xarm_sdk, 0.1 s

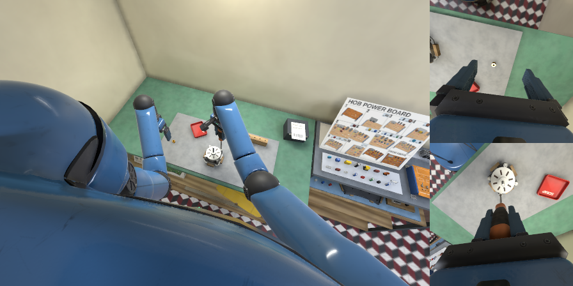R 498 188 223, 0 0 -100, 32 95 0, 30. L 400 480 165, 0 0 -100, -10 99 0, 94. Base. Head 25 60. Camera 89 28 912, 45 21 -87, 43 -90 0
right.set_servo_cartesian([498.2, 188.1, 222.8, -179.9, 0.1, 161.1])
right.set_gripper_position(273)
left.set_servo_cartesian([399.6, 480.1, 164.6, 179.9, 0.0, -174.2])
left.set_gripper_position(850)
base.move(0.0, 0.0, 0.0)
head.move(25.2, 60.3)

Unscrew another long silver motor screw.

right.set_servo_cartesian([497.3, 187.7, 219.4, -179.9, 0.1, 190.1])
right.set_gripper_position(221)
left.set_servo_cartesian([400.2, 480.3, 164.3, 179.9, -0.1, -174.2])
base.move(0.1, 0.0, 0.0)
head.move(25.1, 60.3)
